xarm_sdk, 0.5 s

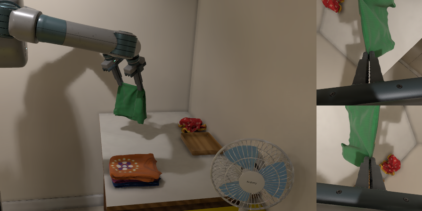R 694 49 1096, 33 27 -90, 77 48 43, 4. L 613 173 1096, 39 18 -90, -76 -50 -42, 4. Base. Camera 169 -1498 1539, 36 88 -32, 93 -36 5
right.set_servo_cartesian([693.6, 48.9, 1095.9, 154.7, -2.8, 123.4])
right.set_gripper_position(24)
left.set_servo_cartesian([613.1, 172.9, 1096.1, -154.9, -3.3, -58.0])
left.set_gripper_position(29)
base.move(0.0, 0.0, 0.0)

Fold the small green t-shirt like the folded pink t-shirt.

right.set_servo_cartesian([694.4, 47.7, 1095.6, 154.7, -3.0, 123.5])
right.set_gripper_position(0)
left.set_servo_cartesian([613.9, 171.9, 1095.9, -154.9, -3.1, -57.9])
left.set_gripper_position(9)
base.move(0.4, 0.0, 0.0)
